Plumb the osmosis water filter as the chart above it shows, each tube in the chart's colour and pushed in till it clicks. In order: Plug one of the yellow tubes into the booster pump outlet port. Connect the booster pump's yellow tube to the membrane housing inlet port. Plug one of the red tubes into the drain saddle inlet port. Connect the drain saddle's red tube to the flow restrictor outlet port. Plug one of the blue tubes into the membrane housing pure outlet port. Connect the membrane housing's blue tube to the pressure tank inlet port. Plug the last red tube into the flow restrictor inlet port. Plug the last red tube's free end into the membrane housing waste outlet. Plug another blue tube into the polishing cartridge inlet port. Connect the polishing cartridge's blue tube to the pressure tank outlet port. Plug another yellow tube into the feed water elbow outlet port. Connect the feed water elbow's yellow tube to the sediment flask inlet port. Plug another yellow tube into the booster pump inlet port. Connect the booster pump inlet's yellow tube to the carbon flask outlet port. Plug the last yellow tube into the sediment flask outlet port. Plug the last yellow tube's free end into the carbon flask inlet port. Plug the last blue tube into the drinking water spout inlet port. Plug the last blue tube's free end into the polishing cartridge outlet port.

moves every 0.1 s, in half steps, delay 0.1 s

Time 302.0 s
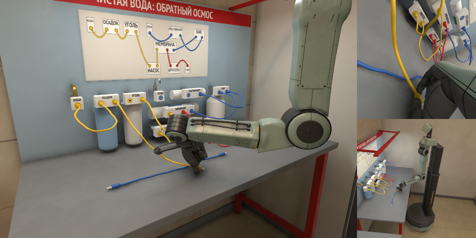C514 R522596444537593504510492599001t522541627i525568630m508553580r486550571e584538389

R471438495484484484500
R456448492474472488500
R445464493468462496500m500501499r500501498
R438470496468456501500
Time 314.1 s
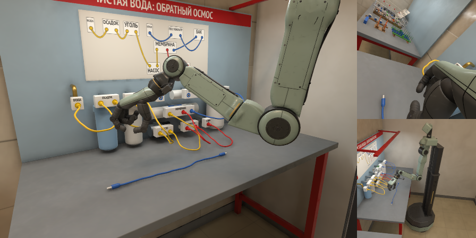C514 R462554424485599499402485511011t522535629i524577631m508553590r486549580e572538393

R499550481468554501500
R496550491469556503500
R494554499472556505500
R491556504476554507500
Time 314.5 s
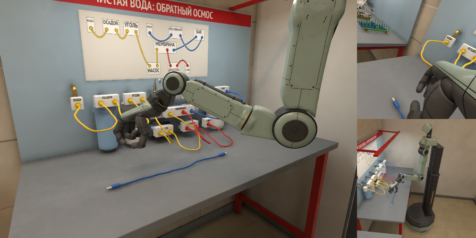C514 R461565418480596481415493553011t522535629i524577631m508553590r486549580e579538390

R492560507477548508500
R493566508482540508500
R495568504487530507500
R499564502493516505500
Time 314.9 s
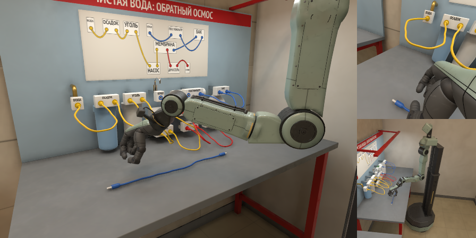C514 R459578419467591475440501580011t522535629i524577631m508553590r486549580e582538389

R502550501498506504500
R502524501
R500506500
hold
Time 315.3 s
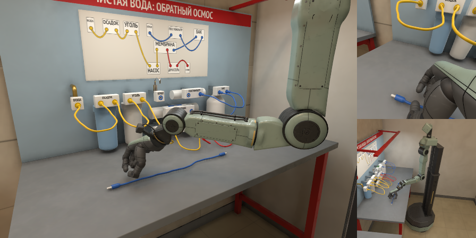C514 R459589419463589474446502584011t522535629i524577631m508553590r486549580e583538389

hold
R481510489500502500500
R464522478499504502500
R462530477
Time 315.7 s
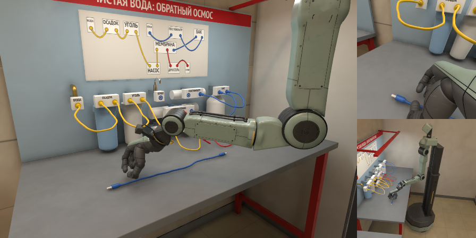C514 R456591418462589475447502585011t522535629i524577631m508553590r486549580e580538390

R469532481500502500500t500501500i500498500
R480532487t500504500i501495500
R490530493i501495500
R498518499i501495500
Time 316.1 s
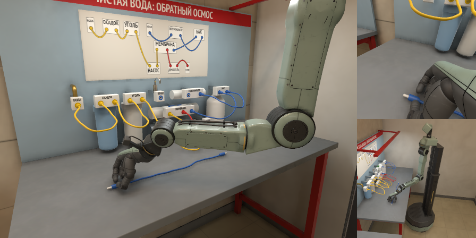C514 R450597414462589475448502586009t522536629i524575631m508553590r486549580e576538390

Rt499502500i500495500
Ri500495500
R500506500498500499500t499497500i499499500
Rt500502498i501496497m500500498r500500499
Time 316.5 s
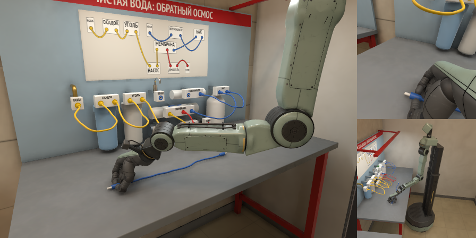C514 R450599414461589475448501586003t523539629i524570631m508553590r486549580e575538391

Rt501508496i502492495m500499496r500500496
R503502499499500502500t501512494i502489494
R500486500493500508500t501512495i502489494m500500496r500500496
R500466500487500516500t501510497i502490496m500500496r500500497
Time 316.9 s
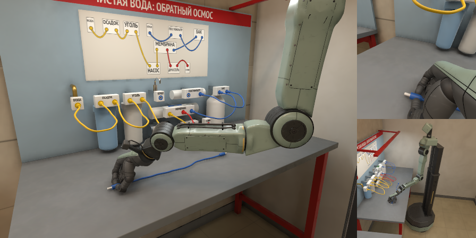C514 R450599414461588474448502586001t523540627i525568629m508552586r486549576e575538391

R501442503483502523500t500506498i501494498m500500496r500500497
R503424504480506523500t500504499i500495499m500500496r500501497
R503410506480508516500i500495498m500500496r500501497
R507404508480512507500t501505498i501494497m500500496r500501497
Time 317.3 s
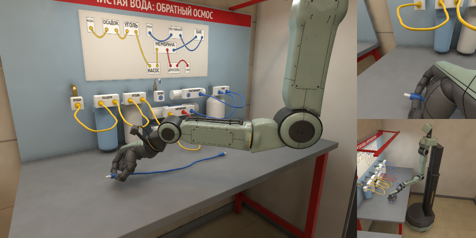C514 R449587414448578465450505586001t522540628i525568630m508552582r486549573e581538390

R514392512478518499500t501507497i501493496m500500497r500501497
R523384520473522495500t501508496i501492495m500501497r500501497
R536382531471528491500t502509496i502491495r500501498
R546390545469536490500t502511495i502490494m500502499r500501499
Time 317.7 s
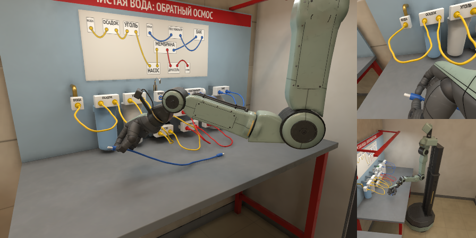C514 R452563417441570460461520590001t522540628i525568630m508553577r486550569e581538389

R551406564465542490500t502512495i502489494
R553428579463546489500
R550448596464550487500t502513495i503487494
R548466608466552488500
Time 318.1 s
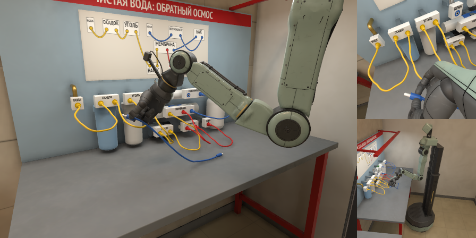C514 R463542430433564462492545589002t522540628i525568630m508554576r486551568e574538392

R545482618469552490500
R545494622472550489500
R547500623473548490500
R548504622477548492500
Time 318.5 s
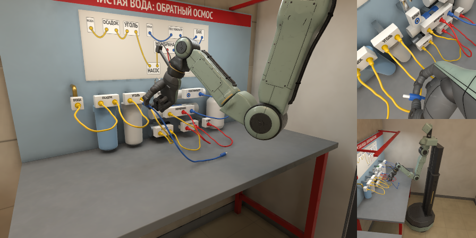C514 R473536455425561474527565571001t521540629i530566630m508554576r486551568e564536403

R551508619478546495500
R551508615480542496500
R545508602484536496500t504514493
R533506591487530495500
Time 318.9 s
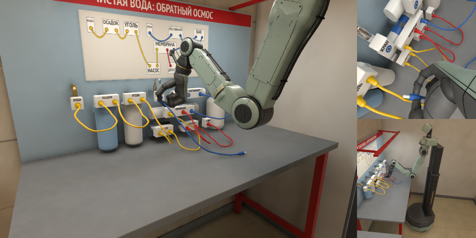C514 R484538482421560489549574546001t521540629i530566630m508554576r486551568e559532416

R512504586490522497500
R494504581495514497500
R483502568498508499500
R477500551
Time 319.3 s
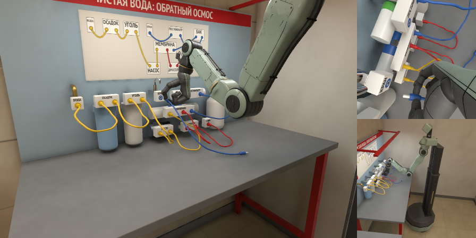C514 R487539502420560497557576530001t521540629i530566630m508554576r486551568e555527428

R483498527501502498500
Rt505514492
Rt505513493i497490494
R501500498t504509496i496494497m500500499r500501499
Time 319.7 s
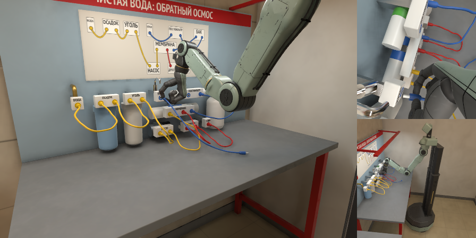C514 R484539509421561498558576529001t522540629i530566630m508554576r486551568e552524434

Rt503507497i497496498
hold
hold
hold
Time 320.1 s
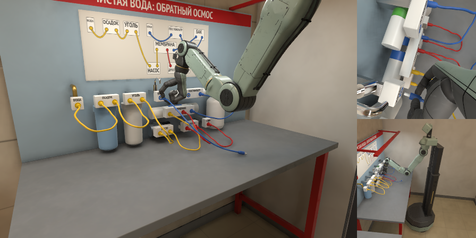C514 R484539509421561498558576529002t523540629i524568631m508554575r486552567e552524433

hold
hold
hold
hold
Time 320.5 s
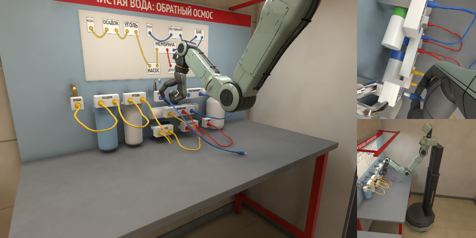C514 R484539509421561498558576529002t523540629i524568631m508554575r486552567e552524433

hold
hold
hold
hold
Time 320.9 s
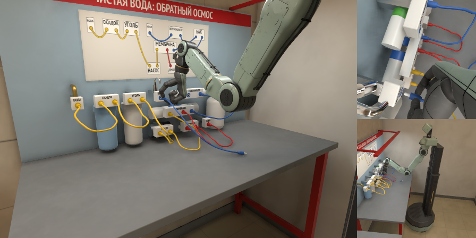C514 R484539509421561498558576529002t523540629i524568631m508554575r486552567e552524433

R501500503
R500500504
R499500506
R495500509
R495500509
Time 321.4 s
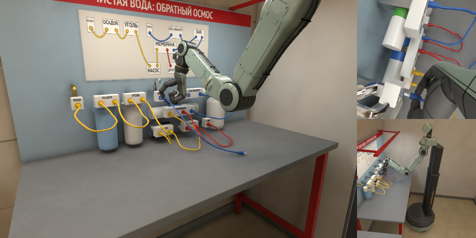C514 R484539510421561498558576529002t523540629i524568631m508554575r486552567e552524434

R495500509
hold
hold
hold
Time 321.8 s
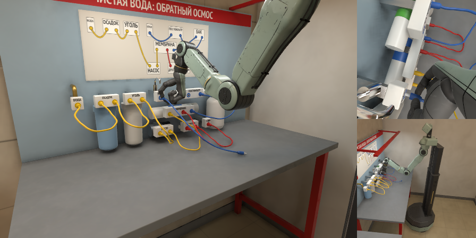C514 R483539511421561498558576529002t523540629i524568631m508554575r486552567e551523435

R499500502t501508497i502493496m500500501r500499501
Rt501512495i502489494m500499501
R498498504t501513494i502488493
R496498507t502514494i502487493
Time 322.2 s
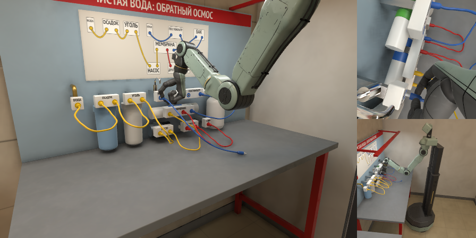C514 R483539512421561498558576529001t523540629i525568631m508554576r486551567e551523435

R495498509t503515493i503486492
R492498511t504517491i504483490
R490498515t504519490i504481488
R490498515t504522488i504479486
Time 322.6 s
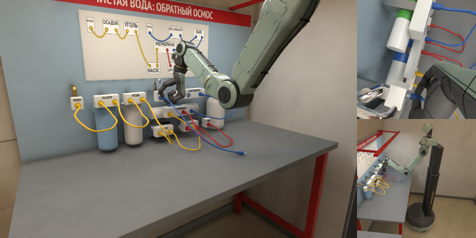C514 R482538513421561498558576529000t522541628i524568631m508554576r486551568e550522437

R492498511t505524486i505477484
Rt506526484i506474482
hold
hold
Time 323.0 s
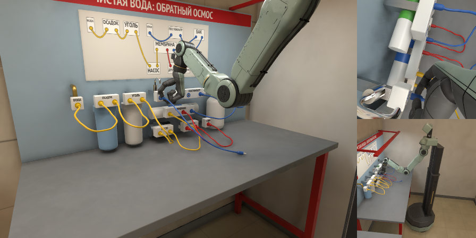C514 R482538514421561498558576529000t521542628i525568631m508554576r486551568e550521437

R498500504t504518491i504482489
R501500498t501504498i501495498
Rt500499500i500500499
R501500498i500501500
